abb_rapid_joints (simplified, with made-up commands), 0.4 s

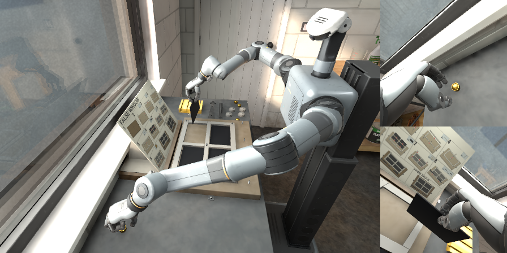R joints 62 84 -63 126 62 -67 65, 567 -224 141, -8 0 -100, 100 -1 -8, 0, tips 17 39 123, 24 55 124, 6 53 124, -13 42 56. L joints 80 69 -109 70 80 -27 49, 720 474 26, 2 0 -100, -97 -26 -2, 33, tips 17 -22 123, 26 -72 125, 6 -71 125, -13 -40 67. Torso joints 670. Base. Camera 437 861 718, 12 -81 -57, -99 -13 -1
T_ROB_R: MoveAbsJ [62.4,83.5,-62.9,125.6,62.5,-66.7,64.6], v10, fine, tool0;
T_ROB_R: g_MoveTo 0.0;
T_ROB_R: Set_thumb [17.1,38.8,122.8];
T_ROB_R: Set_index [24.2,54.6,124.2];
T_ROB_R: Set_middle [5.6,53.0,124.2];
T_ROB_R: Set_ring [-13.5,42.0,56.4];
T_ROB_L: MoveAbsJ [80.5,68.9,-109.4,69.5,80.0,-26.9,49.2], v10, fine, tool0;
T_ROB_L: g_MoveTo 32.9;
T_ROB_L: Set_thumb [17.1,-22.0,123.4];
T_ROB_L: Set_index [25.8,-71.6,124.8];
T_ROB_L: Set_middle [5.6,-71.3,124.7];
T_ROB_L: Set_ring [-13.1,-40.1,66.8];
Set_torso [670.1];
Set_base [0.0,0.0,0.0];

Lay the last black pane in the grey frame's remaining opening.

T_ROB_R: MoveAbsJ [66.4,73.9,-65.8,132.0,59.2,-76.6,77.1], v300, fine, tool0;
T_ROB_R: Set_thumb [18.7,55.1,116.7];
T_ROB_R: Set_index [23.2,45.5,120.4];
T_ROB_R: Set_middle [5.6,44.2,119.4];
T_ROB_R: Set_ring [-13.3,41.7,57.1];
T_ROB_L: MoveAbsJ [80.5,69.0,-109.4,69.6,80.0,-26.9,49.2], v10, fine, tool0;
T_ROB_L: Set_thumb [17.0,-22.3,123.1];
T_ROB_L: Set_index [25.3,-71.1,125.0];
T_ROB_L: Set_middle [5.6,-72.0,124.8];
T_ROB_L: Set_ring [-12.8,-40.0,67.3];
Set_base [-0.2,0.0,0.0];
